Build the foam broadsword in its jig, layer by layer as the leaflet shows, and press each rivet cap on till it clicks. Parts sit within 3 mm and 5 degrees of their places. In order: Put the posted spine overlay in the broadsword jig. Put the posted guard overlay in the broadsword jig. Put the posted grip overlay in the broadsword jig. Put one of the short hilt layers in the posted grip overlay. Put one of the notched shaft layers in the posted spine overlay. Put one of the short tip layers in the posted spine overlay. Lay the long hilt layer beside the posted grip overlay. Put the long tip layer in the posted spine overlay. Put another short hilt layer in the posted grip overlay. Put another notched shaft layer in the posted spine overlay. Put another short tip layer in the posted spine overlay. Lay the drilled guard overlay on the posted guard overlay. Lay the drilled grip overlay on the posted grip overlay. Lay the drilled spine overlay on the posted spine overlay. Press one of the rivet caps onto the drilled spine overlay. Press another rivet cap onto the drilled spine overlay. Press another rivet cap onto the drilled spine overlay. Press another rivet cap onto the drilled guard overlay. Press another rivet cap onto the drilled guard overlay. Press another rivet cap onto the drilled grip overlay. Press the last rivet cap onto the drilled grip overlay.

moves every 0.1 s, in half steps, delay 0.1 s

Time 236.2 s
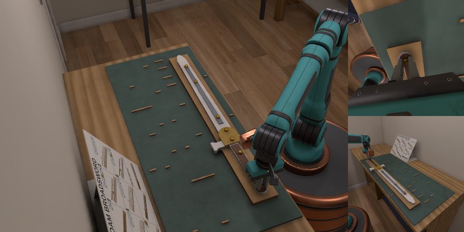C545 R565781446500600500406500465015

hold
hold
R502504501
R501500503
hold
R501500503500500500514
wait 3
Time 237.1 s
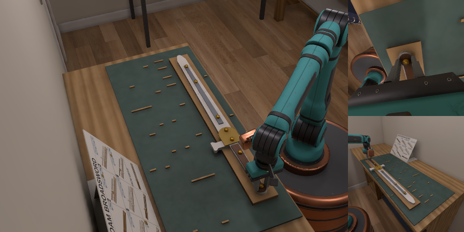C545 R564782446501600500406501465029

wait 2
R502482501
R502464501500500500531
R504434502
R503414503500500500540
R501400503499500502531
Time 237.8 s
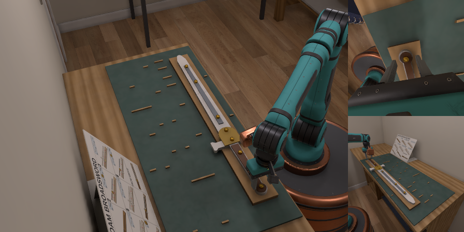C545 R565777446500600500406501465059

R501400503500500500531
R502416501
R502438501
R501464503
R501482503
